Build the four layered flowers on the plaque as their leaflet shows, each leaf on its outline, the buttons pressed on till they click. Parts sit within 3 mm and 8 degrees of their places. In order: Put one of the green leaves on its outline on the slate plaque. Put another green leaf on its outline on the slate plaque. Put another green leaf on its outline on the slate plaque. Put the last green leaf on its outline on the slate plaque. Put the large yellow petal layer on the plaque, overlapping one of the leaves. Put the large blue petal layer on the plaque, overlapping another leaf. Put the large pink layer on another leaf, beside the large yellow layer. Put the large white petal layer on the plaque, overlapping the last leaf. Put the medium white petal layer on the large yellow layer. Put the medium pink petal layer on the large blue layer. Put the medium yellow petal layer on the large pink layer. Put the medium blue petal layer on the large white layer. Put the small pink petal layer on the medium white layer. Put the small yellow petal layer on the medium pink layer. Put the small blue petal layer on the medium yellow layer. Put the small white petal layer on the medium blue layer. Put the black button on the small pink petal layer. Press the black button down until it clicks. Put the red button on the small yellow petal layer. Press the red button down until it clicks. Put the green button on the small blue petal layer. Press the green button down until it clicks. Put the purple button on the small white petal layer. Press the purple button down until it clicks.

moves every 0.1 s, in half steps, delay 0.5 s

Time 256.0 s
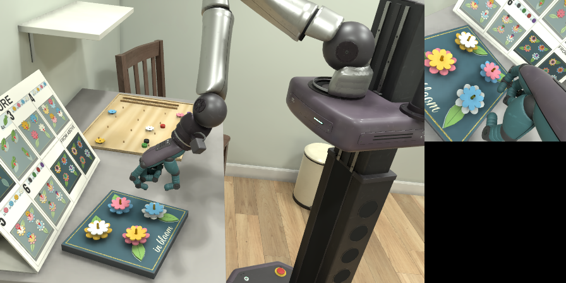C528 R481634434503600496400502496021t516522606i517572607m506544574r490540566l478539559e511517500

R509514654503528500500l500500501
R510514656503528500500
R510512656501530502500
R510512656501530502500e572494558
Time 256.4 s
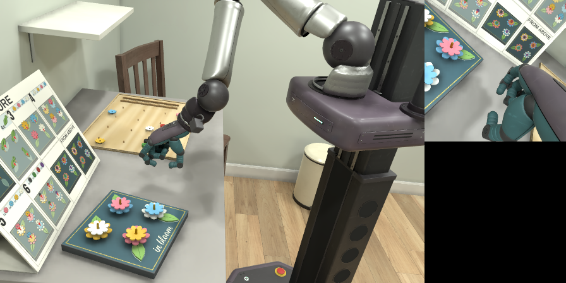C528 R482635460501600496401502511021t517522606i517572607m506543574r490540566l479539559e521515515

R509512654501530502500e570498552
R509512654503530500500e566500548
R509512654503528500500e562500539
R510512653503528500500e557500535
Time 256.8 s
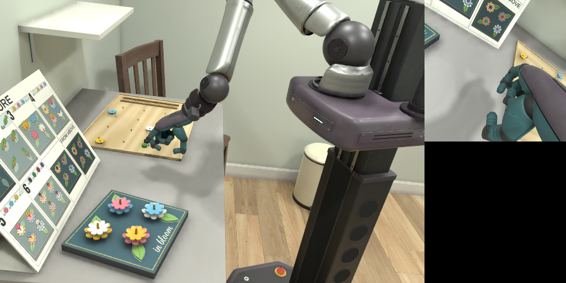C528 R483637485501600497403501526021t517522607i517572608m506543574r490540566l479539560e532514526

R509512654503528500500e550502530
R509512654503528500500e544504525
R509512654503528500500e536508521
R509512654503528500500e532508519
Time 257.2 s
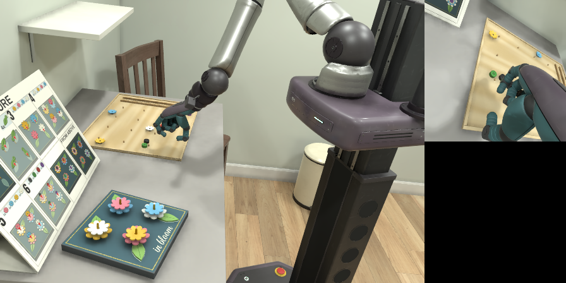C528 R484639506500600498408501539021t517522607i517572608m506543574r490540566l479539560e542513534

R508510652503526500500
R508506652503526500500
R507504645503524500500
R509502634501520502500
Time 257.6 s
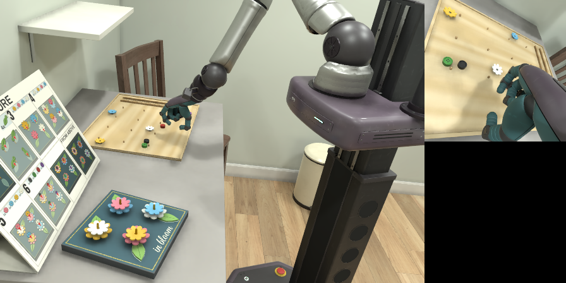C528 R485642530500600499415500553021t517522607i517572608m506543574r490540566l479539560e550514538

R506504608501516502500
R505504579500512500500
R503506548
hold
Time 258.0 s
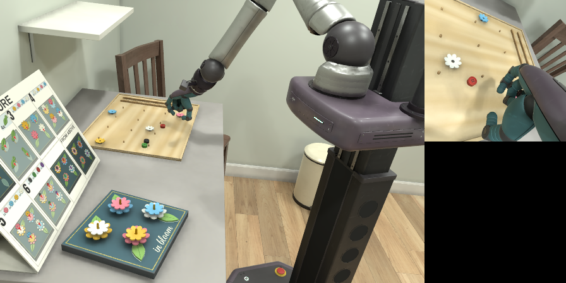C528 R486643556500600500424500565021t517522607i517572608m506543574r490540566l479539560e552515540

R502502509
hold
hold
hold
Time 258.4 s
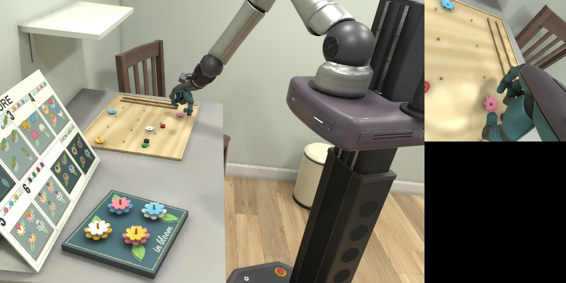C528 R486644568500600499428500570021t516522607i517572608m506543574r490540566l479539560e551516540

hold
hold
R500498497e506504505
Re505502504
hold
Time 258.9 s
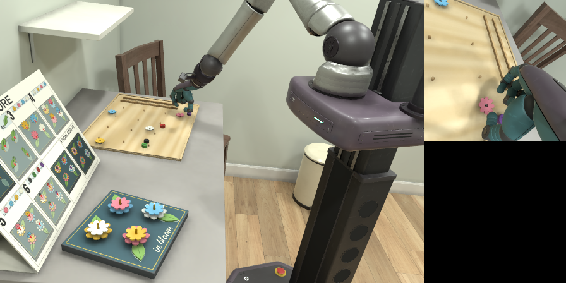C528 R486645570500600500429500570021t516522607i517572608m506543574r490540566l479539560e551517540

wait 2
R500508497
R500520497
R500530497
R502534499
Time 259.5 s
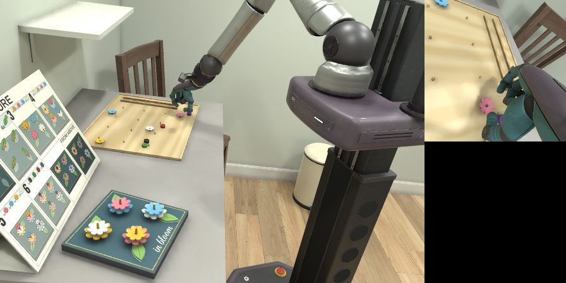C528 R486645570500600500429500570021t516522607i517572608m506543574r490540566l479539560e552517540

R503528498
R503520498
R502510499
hold
hold
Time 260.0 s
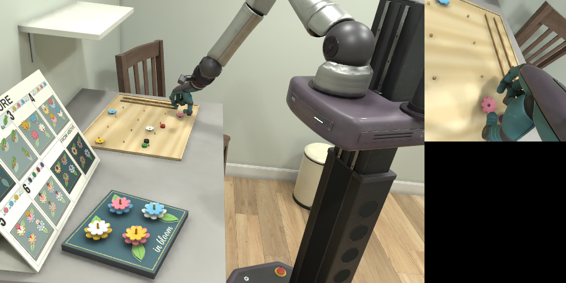C528 R486648569500600500429500570021t516522607i517572608m506543574r490540566l479539560e551521542

R502500499502500499500t501505500i501495500
hold
Ri501495500
Ri500495500
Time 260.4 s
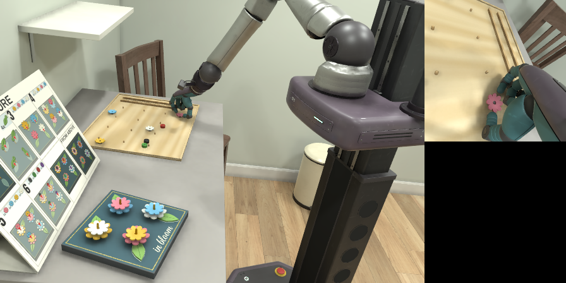C528 R486651569500600500429500570021t516522607i517572608m506543574r490540566l479539560e552523543

Rt500501500i500495500
Rt499498499i500499499
Rt500501498i501497498m500500499r500501498l500500499
Rm500500497r500500497l500500497
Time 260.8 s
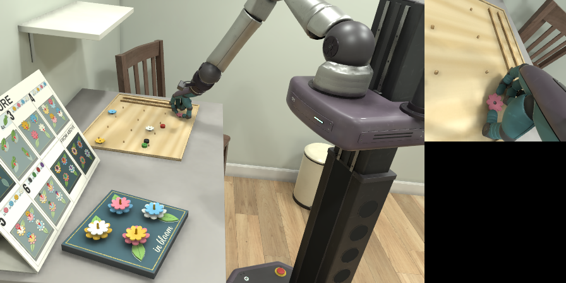C528 R486651570500600500429500570014t517526607i518567608m506543574r490540566l479539560e551523542

Rt500504499i500496499
Rm500500497r500500497
Rm500500497l500501498
R502500499t500503499i501496499r500501498
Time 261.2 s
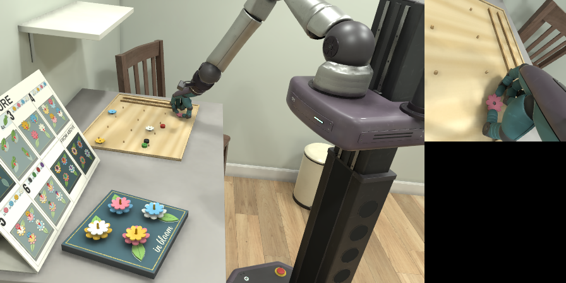C528 R486651570500600500429500570014t517525606i518565607m506543574r490540566l479539560e551523542

hold
hold
R502486499
R500470493
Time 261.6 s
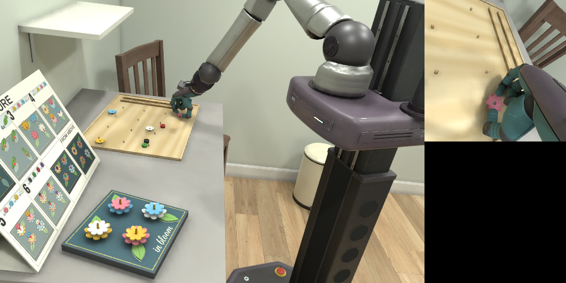C528 R486651569500600500429500570013t517527606i517565608m506544569r490540562l479540556e551523542

R496456468500498500500
R489452436500496500500m500500499r499501499
R483462398498492501500r499501498l500500499e489460478
R476474373498490501500t500502499m500501498l500500498e482472479
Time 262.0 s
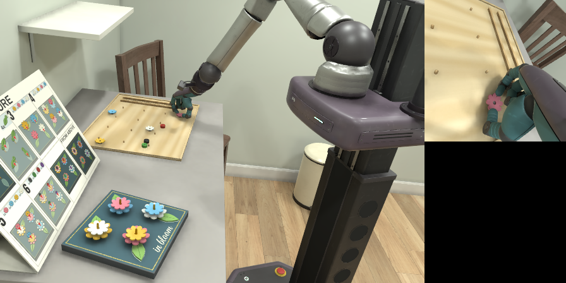C528 R486650570500600500429500570013t518527607i518565608m506543569r490541561l478540555e551523542

R474484359500490500500m500501498r500500498e474484479
R473488352500488500500
R471488349500488500500m500500499l501501499
R474488349500488500500
